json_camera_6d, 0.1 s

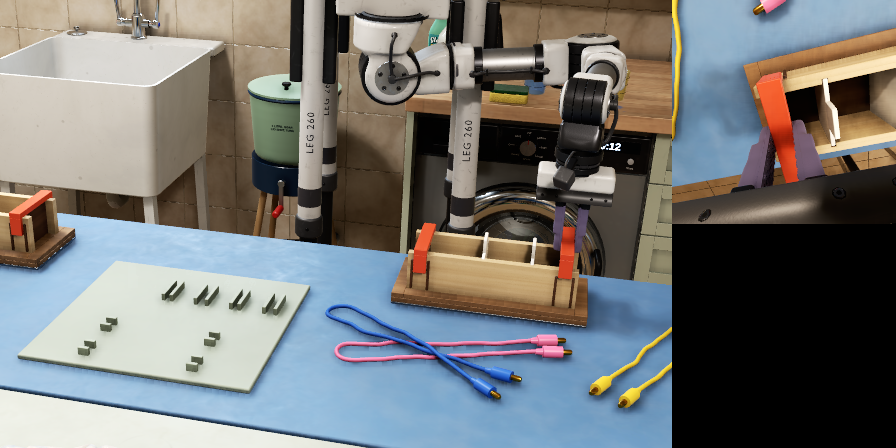R 356 28 1505, -2 92 40, -97 -11 20, 19. Base. Camera 721, 2 -92 -39
{"arm": {"position": [0.356, 0.028, 1.505], "rotation": [-0.227, 0.381, -0.896, -0.974, -0.108, 0.201], "gripper": 0.019}, "base": [0.000, 0.000, 0.000]}

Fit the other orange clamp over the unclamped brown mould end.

{"arm": {"position": [0.356, 0.033, 1.507], "rotation": [-0.227, 0.381, -0.896, -0.974, -0.108, 0.200], "gripper": 0.000}, "base": [0.000, 0.000, 0.000]}
